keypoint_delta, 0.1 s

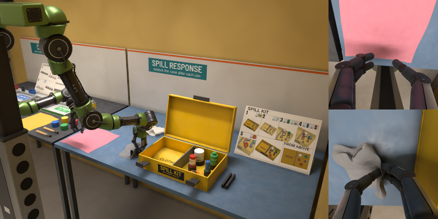R -157 876 1535, -5 100 4, 84 7 -54, 0, tips 0 -11 144, 12 3 146, -12 3 146. L -554 809 1666, 0 100 0, 84 0 -54, 40, tips 0 29 145, 12 -28 146, -12 -28 147. Base. Camera 1736, 0 38 93, 100 1 0

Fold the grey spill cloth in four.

R501498501499501499499501499t500519490i500486493m500484492 L500500500496500503504500498t500500500i500499500m500499500 B500500500
